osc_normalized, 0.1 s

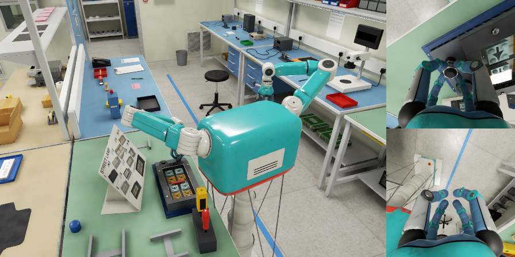R 301 -341 310, 0 0 -100, -56 -83 0, 17, tips 0 -15 123, 16 0 123, 0 15 123, -15 0 123. L 384 187 77, -1 -1 -100, -99 -14 1, 23, tips 0 18 122, 16 0 121, 0 -19 122, -17 0 122. Base. Camera -822 681 1071, 76 -38 -53, -46 -89 -3

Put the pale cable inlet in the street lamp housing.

[0.000, 0.000, 0.000, 0.000, 0.000, 0.000, 0.73, 0.000, 0.000, 0.000, 0.000, 0.000, 0.000, 0.000, 0.000, 0.000, 0.000, 0.000, 0.000, 0.003, -0.003, -0.001, -0.003, -0.001, -0.279, 0.87, 0.000, 0.000, 0.000, 0.000, 0.000, 0.000, 0.000, 0.000, 0.000, 0.000, 0.000, 0.000, 0.000, 0.000, 0.000]
